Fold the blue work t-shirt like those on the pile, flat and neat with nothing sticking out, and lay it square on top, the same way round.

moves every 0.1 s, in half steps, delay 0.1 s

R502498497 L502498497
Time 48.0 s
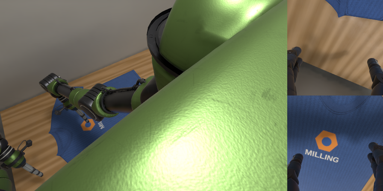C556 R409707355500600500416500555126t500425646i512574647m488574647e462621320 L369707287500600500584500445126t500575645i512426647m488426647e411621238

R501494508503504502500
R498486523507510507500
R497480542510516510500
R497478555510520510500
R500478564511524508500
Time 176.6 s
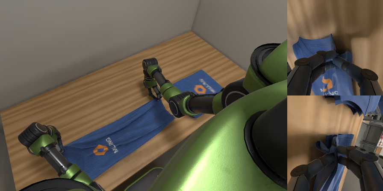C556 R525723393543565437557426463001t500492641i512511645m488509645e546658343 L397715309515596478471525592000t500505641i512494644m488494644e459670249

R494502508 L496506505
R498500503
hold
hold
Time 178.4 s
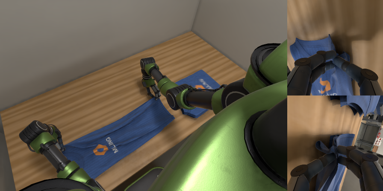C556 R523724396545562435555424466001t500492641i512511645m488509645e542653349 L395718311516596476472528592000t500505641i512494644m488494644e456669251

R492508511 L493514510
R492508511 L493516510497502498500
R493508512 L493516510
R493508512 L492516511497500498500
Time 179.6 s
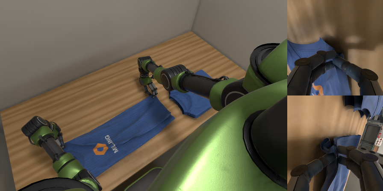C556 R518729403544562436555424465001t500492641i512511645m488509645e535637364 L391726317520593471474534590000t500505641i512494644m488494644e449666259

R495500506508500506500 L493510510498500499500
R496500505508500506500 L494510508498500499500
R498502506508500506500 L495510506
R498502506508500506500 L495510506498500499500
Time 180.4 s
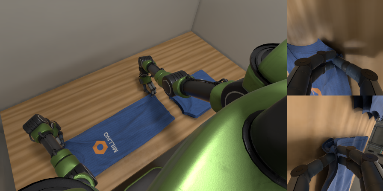C556 R516730406540570441560431459001t500492641i512511645m488509645e538643360 L389730320522592468474537589000t500505641i512494644m488494644e445663263

hold
hold
hold
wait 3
R501498498503500502500 L501500498
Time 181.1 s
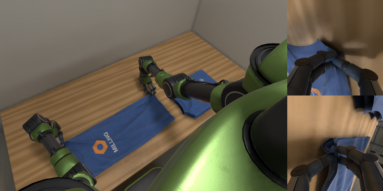C556 R516730407539572442561433458001t500492641i512511645m488509645e538645358 L389731320522592468475537589000t500505641i512494644m488494644e444662264

R500498500505500504500
R499500502508500506500
R498500503508500506500 L500500500
R498502503511500505500
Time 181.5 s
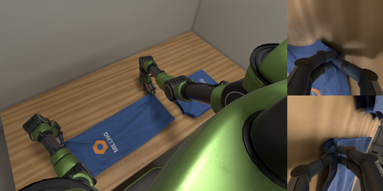C556 R516730407538574445562435456001t500492641i512511645m488509645e539647356 L389731320522592468475537589000t500505641i512494644m488494644e444662264

R498502503512500507500 L500502500502500501500
R498502503512500507500 L502502501
R498502503513500509500
R498500503511500508500 L500502500
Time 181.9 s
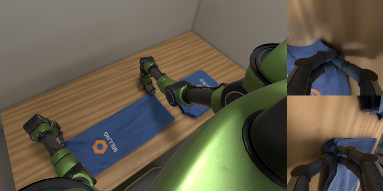C556 R515731408535579450565441452001t500492641i512510645m488509645e541651352 L389731321522592468474537589000t500505641i512494644m488494644e444662264

R498502503511500508500 L500502500
R498502503511500508500 L500502500
R498502503511500508500 L500502500502500501500
R498500503510500507500
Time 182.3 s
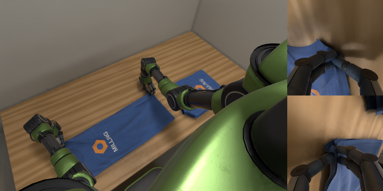C556 R514732409531584455567447448001t500492642i512510645m488509645e543654349 L388732321522592468474537589000t500505641i512494644m488494644e444662264

R499500502508500506500
R500500503
hold
hold
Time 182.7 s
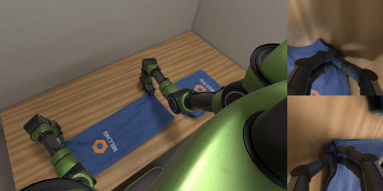C556 R514732410528587459569452446001t500492642i512510645m488509645e545656346 L388732321521593469474536590000t500505641i512494644m488494644e444662264

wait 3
R500498497502500501500
Rt500516491i500485493m500486493 L500498500502498501500t500485491i500513493m500513494
R500498500503500502500t500503499i500496498m500497498 Lt500498499i500502499m500501499
R500496500t500491503i500506501m500507501 L500496500t500510503i500492502m500492502
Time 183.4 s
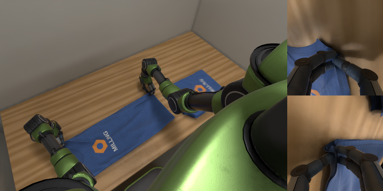C556 R514732410528587459569452446001t500492642i512510645m488509645e545657346 L388732321521593469474536590000t500505641i512494644m488494644e444662264

R500496500504500501500t500486504i500511502m500512502 L500496500502500501500t500515504i500487502m500487502
R500496500504500501500i500509502 L500496500t500514504i500489502m500489502
R500496500505500504500t500489502i500509501m500510501 L500496500503500502500t500511502i500490501m500490501
R499494502505500504500t500496500i500504500m500504500 L500496500503500502500t500505501m500495501
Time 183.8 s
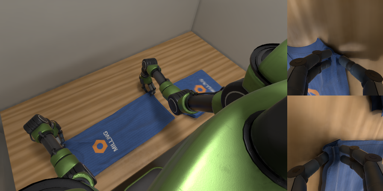C556 R513732410527588461569454445022t500480645i512519647m488519646e545657345 L388732321521593470473535590018t500518645i512483646m488483646e444663263

R499494502506502505500t500493500i500506500m500505500 L499496502505500504500t500505500i500494500m500494500
R499496502506500505500i500504500 L499494502505500504500m500496500
R499496502506500505500t500495500i500505500m500505500 L498494503506500505500t500505500i500495500m500495500
R496496505508500506500t500496500i500504500m500504500 L498494503506500505500
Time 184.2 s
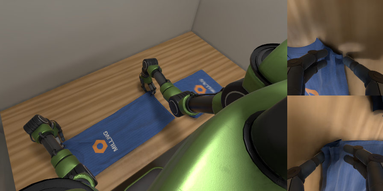C556 R513731411525590463570457443035t500473645i512525647m488525647e546659343 L388731322519594472473532591031t500525646i512476647m488477646e445663263

R495496506510500507500t500497500m500504500 L498496503506500505500t500503500i500496500m500496500
R494496508510500507500t500497500i500503500m500503500 L496496505508500503500t500503500i500497500m500497500
R492496511511500508500 L495496506509500504500
R489494515513500509500t500498500i500503500m500502500 L493496510508500506500t500502500i500498500m500498500
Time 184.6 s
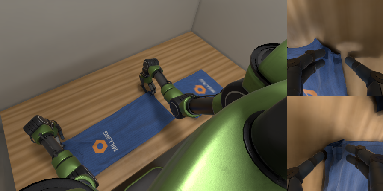C556 R512731412522592468572462441043t500469645i512529647m488529647e547660341 L387731323517596476472528592040t500529646i512472647m488472647e446664262

R488494516516500509500m500502500 L493494510510500507500m500498500
R491494516516500509500t500498500i500503500m500503500 L495494511510500507500t500503500i500497500m500497500
R491494513516500509500i500502500 L496492509510500507500i500498500
R492492511515500511500t500497500i500502500m500503500 L495490506510500507500t500504500i500496500m500496500
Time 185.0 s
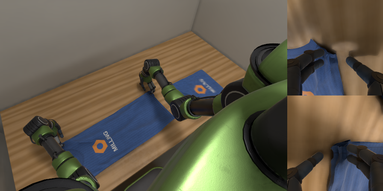C556 R510730415517595475573471438047t500467645i512532647m488531647e548661339 L386730325514597481471523593044t500531646i512470647m488470647e447664261

R492486511513500509500t500498500m500502500 L499486504510500507500m500497500
R492480511513498509500t500497500i500503500m500503500 L500482503511502505500t500503500i500496500m500496500
R494476508513498509500m500502500 L500478503511502505500
R498472503513496509500t500497500i500503500m500503500 L502474501511504505500t500504500i500496500m500496500
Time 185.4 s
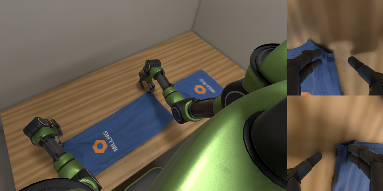C556 R508729418512598483575480437052t500465645i512534647m488534647e549663337 L385728326510599486470516594051t500535646i512466647m488466647e449666259

R502468497513496509500 L507470498510504507500t500503500
R508464489513496509500t500497500i500503500m500503500 L514466495510504507500t500504500i500497500m500497500
R519458477513498509500 L520458490510506507500
R526452467513496509500t500497500i500504500m500504500 L529452484511508505500t500503500i500497500m500497500
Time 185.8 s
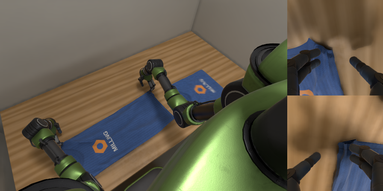C556 R508724418507599491577489437058t500462645i512536647m488537647e552665332 L386724327506599492472509596058t500538646i512463647m488463647e452667256

R535446456513496509500m500503500 L535444479512510507500m500497500
R535446451511496508500t500498500 L538444475512508507500
R527458463508498506500 L529460481508506506500
R515476479 L515478489i500499500
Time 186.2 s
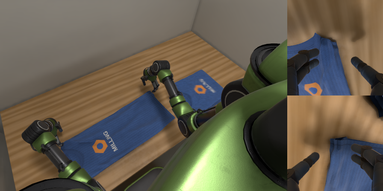C556 R513716412502600499579498438064t500459645i512540647m488540647e557669322 L391716324501600499476502597064t500541646i512460647m488460647e458670250

L505494496
hold
R500500500
hold
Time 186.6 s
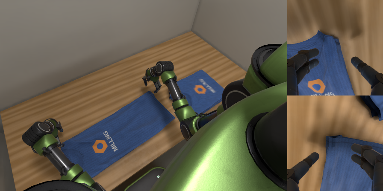C556 R515713410500600500579500439065t500459645i512540647m488540646e558670319 L392713323500600500478500598064t500541646i512460647m488460646e460670248

R501498488500496500500t500499500i500501500m500501500 L506498499500502500500t500501500i500499500m500499500
R502498474500490500500 L515498503500508500500
R502498457500484500500t500498500i500502500m500502500 L525498510500514500500t500502500i500498500m500498500
R500500446500480500500 L533498516500518500500
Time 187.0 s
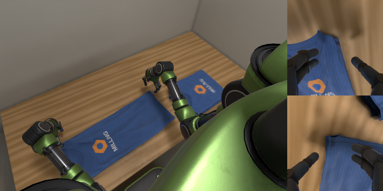C556 R515713408500600500580500440066t500458645i512541647m488541646e559670318 L393713323500600500479500598065t500542646i512459647m488459646e460670248

R501500437500478500500t500498500i500502500m500502500 L537498520500520500500t500502500i500498500m500498500
R499500433500476500500i500502500m500502500 L539498521500522500500t500502500
R499498427499474502500t500498500i500503500m500503500 L542498523501524498500t500503500i500497500m500497500
R495500422499470502500t500498500m500502500 L547498524501526498500i500498500m500498500
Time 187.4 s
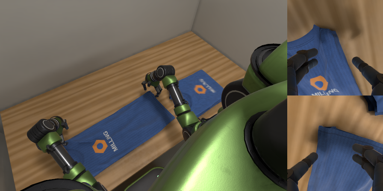C556 R515713399501600501587500450069t500456645i512542647m488542646e561672310 L399713326500600500490500599069t500544646i512458647m488458646e461671249

R493498418499468502500t500497500i500503500m500503500 L550498526501528498500t500503500i500497500m500497500
R492500415500468500500 L553498529502528501500
R489498413500466500500t500497500i500503500m500503500 L555498530502530501500t500503500i500497500m500497500
R486500411498466499500 L556498531500530500500t500502500
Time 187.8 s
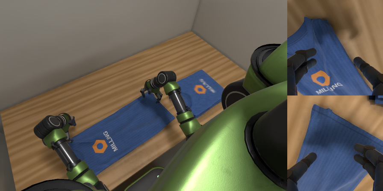C556 R513713386500600501594500466075t500454645i512545647m488545647e564673302 L406713331500600500505500600075t500547646i512455647m488455647e462671249

R483500411497464500500t500497500i500503500m500503500 L559498531500532500500t500503500i500497500m500497500
R479500413497464500500 L560498534501532498500
R475500415499464502500t500497500i500503500m500503500 L562500533501532498500t500503500i500497500m500497500
R472500416500464500500 L564500534501532498500
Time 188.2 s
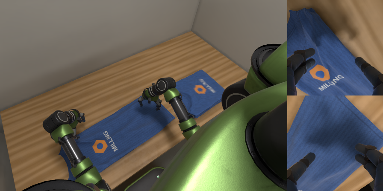C556 R511713371500600500599500486080t500451645i512548647m488548647e568673294 L416713336500600500523500597080t500549646i512452647m488452647e463671251

R469502413500464500500t500497500i500503500m500503500 L564502534500534500500t500503500i500497500m500497500
R467502416499462502500 L564504534500534500500
R464506417499464502500t500497500i500503500m500503500 L564506534500534500500t500503500i500497500m500497500
R462508420499464502500 L565508537501532498500
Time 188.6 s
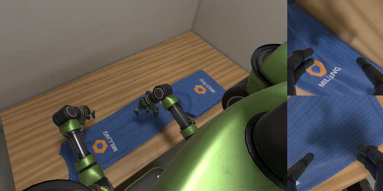C556 R506713357500600501600500507086t500448645i512551647m488551647e572672289 L426713342500600500542500591086t500552646i512449647m488449647e464670253

R462512420499464502500t500497500i500503500m500503500 L563510536501532498500t500502500i500497500m500497500
R459514423499466502500 L561512535501530498500
R460516426497466500500t500498500i500503500m500503500 L561516532500530500500t500502500i500497500m500497500
R457518429498468499500m500502500 L559516531500528500500
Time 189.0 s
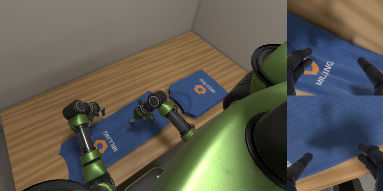C556 R499715344500600501596500528092t500445646i512554647m488554647e576672288 L437715349500600500558500582091t500555646i512447647m488447647e464669257

R459518433500470500500t500498500i500502500m500502500 L556516531500528500500t500503500i500497500m500498500
R459518438500472500500 L553516529501526498500i500498500
R460516443499474502500t500498500i500502500m500502500 L552516528501524498500t500502500i500498500m500498500
R460514446499476502500 L548516525501522498500
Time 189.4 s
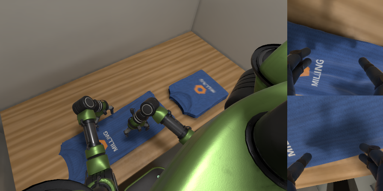C556 R492718333501600501590499544096t500443646i512556647m488556647e577672290 L446718354500600500570500571096t500557646i512444647m488444647e465668261

R463514453499478502500t500498500m500502500 L544514522500520500500t500502500m500498500
R466512458499480502500 L537514520500518500500i500499500
R474510468499484502500 L528508516502514501500
L519506509
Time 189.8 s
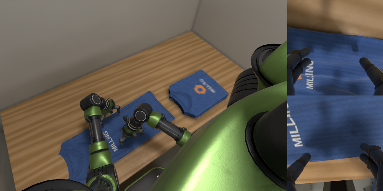C556 R486721325500600500583500556099t500441646i512557647m488557647e575672292 L454721358500600500578500562099t500559646i512443647m488443647e466667265

R494502491
hold
hold
hold
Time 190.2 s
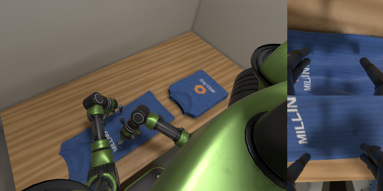C556 R483722323500600500581500559099t500441646i512557647m488558647e574672293 L456722360500600500581500559100t500559646i512443647m488442647e466667266

R501504498 L500504500
R501510498 L500510500
R501516498501500498500 L500516500
R501520498 L500518500498502499500
R498522499 L500522500
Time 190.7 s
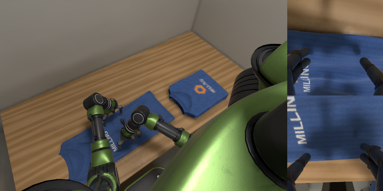C556 R484723323500600500581500559099t500441646i512557647m488558647e574672293 L456723360500600500580500559100t500559646i512443647m488442647e466667266

R498524499 L499524502
R498526499 L499524502
R501526498501500498500 L499524502
R500526500 L500524500
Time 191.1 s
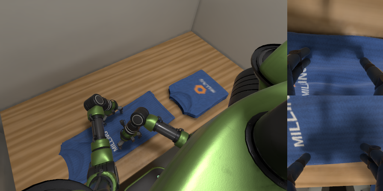C556 R483727323501600500581499559099t500441646i512557647m488558647e574672293 L456727360500600499581500559100t500559646i512443647m488442647e466666267

R501524498 L500524500
R500520500 L500520500
R501516498 L500516500
R501510498 L501510498
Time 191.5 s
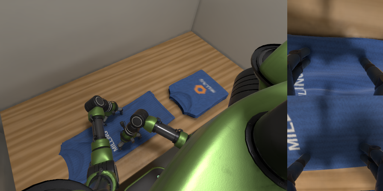C556 R483731323501600501581499559099t500441646i512557647m488558647e574672293 L456731361500600499581500559100t500559646i512443647m488442647e466666268

L500506497
hold
hold
hold
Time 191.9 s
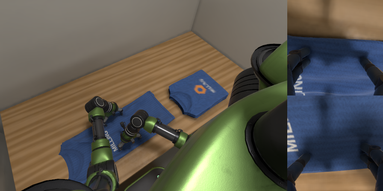C556 R483733323501600501581499559100t500441646i512557647m488558647e574672293 L455733361500600500581500559100t500559646i512442647m488442647e466666268

L501498498499500502500
R500502500 L501500498
R500504500 L501504498
R500508500 L501508498
R501510498 L501510498
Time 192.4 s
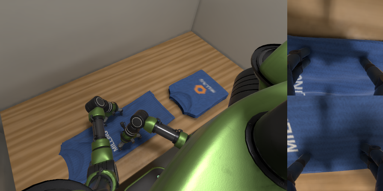C556 R483733323501600501581499559100t500441646i512557647m488558647e574672294 L455733361500600499581501559100t500559646i512442647m488442647e466666269

R501510498i500501500 L501512498
R501510498
hold
L500508497t500500499
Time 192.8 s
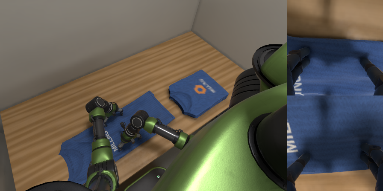C556 R483734323501600501581499559100t500441645i512558647m488558647e573672294 L456734361499600499581501559100t500559646i512442647m488442647e466666269

R501508498i500501500
hold
R501506498i500500499
Rt500499500
hold
Lt500500501
L500508497501500498500
Ri500500501
Li500501500
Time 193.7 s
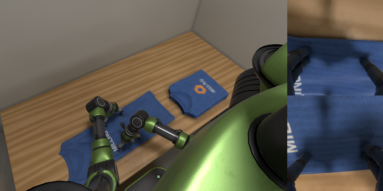C556 R483734323501600501581499559100t500441645i512558646m488558647e573672294 L456734361499600499581501559100t500559645i512442647m488442647e466666269

Rm500499500 Lm500501500
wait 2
Rt500504501i500497501m500496501 Lt500496501i500504501m500504501
R501508498t500513501i500490501m500490501 Lt500486501i500511501m500511501
Rt500521500i500484501m500484501 Lt500477500i500518501m500518501
Rt500522500i500483501m500483501 L500508497t500477500i500519501m500519501
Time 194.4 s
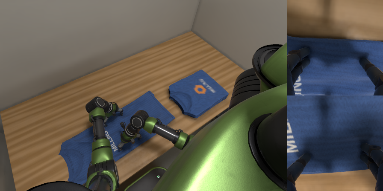C556 R483734323501600501581499559096t500443646i512557647m488557647e573672294 L456734361499600500581501559096t500557646i512443647m488443647e465666269

Rt500521498i500482499m500482499 Lt500481498i500518500m500518500
Ri500486499m500486499 Li500515499m500515499
R503508500t500506499i500492499m500492499 Lt500496499i500509499m500509499
Rt500494501i500503500m500503500 L502508497t500507501i500498500m500498500
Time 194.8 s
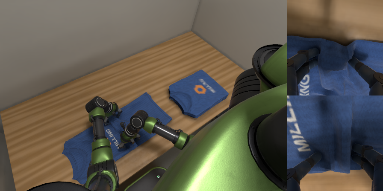C556 R483734323501600501581499559057t500466645i512539647m488539646e573672294 L455734361499600499581501559055t500533645i512461647m488461647e465666269

Rt500483501i500511500m500512500 Lt500517501i500488501m500488501
Rt500481501i500514500m500514500 Lt500520501i500485501m500486501
Rt500482500i500513500m500514500 Lt500518500i500485500m500485500
Rt500486500i500510500m500510500 Lt500513499i500488499m500488499
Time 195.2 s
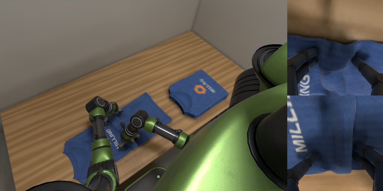C556 R483734323501600501581499559073t500455645i512545646m488546646e573672294 L455734361499600500581501559072t500545646i512456647m488456647e465666269

Rt500490500i500508500m500507500 Lt500509499i500491499m500491499
hold
Rt500505501i500496501m500496501 Lt500495501i500504501m500504501
Rt500521500i500484501m500484501 L501508496t500479500i500517501m500516501
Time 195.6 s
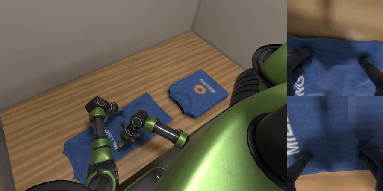C556 R483734323501600501581499559095t500443645i512555646m488555646e573672294 L455734361499600500581501559095t500557645i512445646m488445646e465666269

R502508497t500534497i500474499m500474499 Lt500466497i500527499m500526499
Rt500536494i500472497m500472497 Lt500464494i500530497m500530497
Rt500530492i500472495m500473495 Lt500473493i500527496m500527496
R501506498t500519495i500479496m500480496 Lt500485496i500519497m500520497
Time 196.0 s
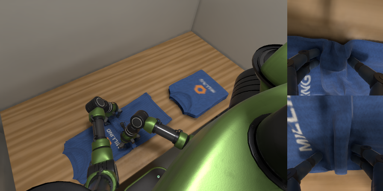C556 R483734323501600501581499559046t500472644i512534646m488534646e573672294 L455734361499600499581501559044t500527643i512466645m488466645e465666269

Rt500506499i500489499m500490499 Lt500496499i500509499m500509499
Rt500488504i500507502m500507502 L502504497t500512505i500492503m500492503
Rt500472506i500523504m500522504 Lt500527506i500477504m500477504
Rt500469505i500527503m500526503 Lt500529504i500474503m500474503
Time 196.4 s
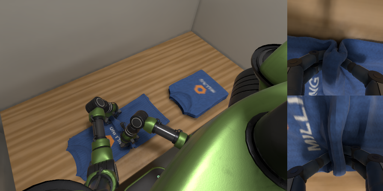C556 R483734323501600501581499559018t500484641i512519644m488519643e573673294 L455734361499600499581501559019t500517641i512481643m488481643e465666269

Rt500472503i500526502m500525502 Lt500526502i500475502m500475502
Rt500479500i500520500m500519500 Lt500519500i500480500m500480500
Rt500485499i500514499m500513499 Lt500513500i500485500m500484500
Rt500490499i500509499 Li500489500m500488500
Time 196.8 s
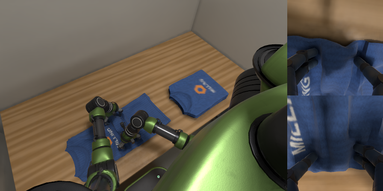C556 R483734323501600501581499559077t500453646i512546647m488547647e573672294 L456734361499600500581501559076t500549645i512455646m488456646e465666269

Rt500504500i500498500m500497500 Lt500497500i500503500m500502500
Rt500522499i500484500m500483500
R503508500t500535495i500473498m500473498 Lt500494500m500506500
Rt500537493i500470497m500471497 Lt500494501i500507501m500507501
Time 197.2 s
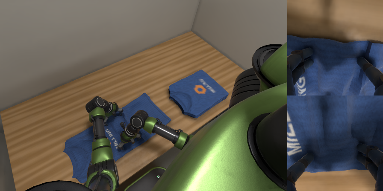C556 R483734323501600501581499559079t500452645i512548646m488548646e573672294 L455734361499600500581501559086t500552645i512449646m488450646e465666269

Rt500529492i500474495m500474495 Lt500494501i500507501
R501504498t500515496i500482497m500483497 Lt500494500m500506501
Rt500504500i500492499m500492499 Li500506501m500506501
Rt500489505i500506503m500507503 Lt500495500
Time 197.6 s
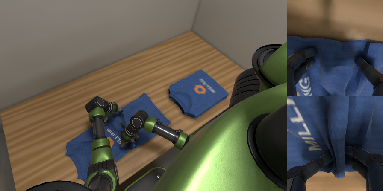C556 R483734323501600501581498559012t500489638i512517642m488518642e573673294 L455734361499600500581501559077t500547645i512453646m488453646e465666269

Rt500476507i500519504m500518504 Lt500494500i500505500m500505500
Rt500473506i500522504m500522504 Li500505500m500505500
Rt500476503i500521502m500521502 Li500505500m500505500
Rt500480501i500517501m500516501 Lt500499500i500501500m500501500
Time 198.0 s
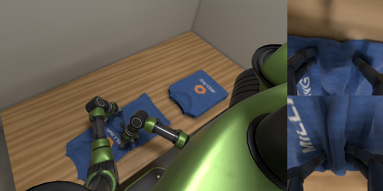C556 R483734323501600501581499559041t500472644i512529646m488529646e573672294 L455734361499600499581501559070t500543645i512456646m488456646e465666269

Rt500485500i500512500m500512500 Lt500487499i500511500m500511500
Ri500509500 Lt500474495i500520498m500520498
Rt500498500i500502500m500502500 Lt500468491i500527496m500527496
Rt500516499i500488500m500488500 Lt500478493
